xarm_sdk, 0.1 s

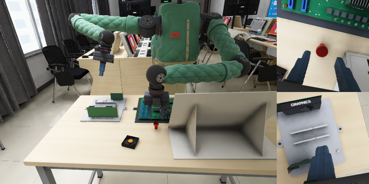R 516 -551 1010, 32 -23 -92, -14 -97 19, 0. L 777 -260 873, 0 0 -100, 10 99 0, 44. Base. Camera 1452 -335 1325, -90 -1 -43, 2 100 -5
right.set_servo_cartesian([515.9, -550.9, 1010.0, 168.1, -20.2, -3.7])
right.set_gripper_position(0)
left.set_servo_cartesian([777.1, -259.7, 873.0, -179.9, 0.0, 174.1])
left.set_gripper_position(343)
base.move(0.0, 0.0, 0.0)

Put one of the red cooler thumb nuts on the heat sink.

right.set_servo_cartesian([516.0, -550.8, 1009.9, 168.1, -20.2, -3.7])
right.set_gripper_position(1)
left.set_servo_cartesian([777.0, -260.7, 855.8, -180.1, 0.1, 174.1])
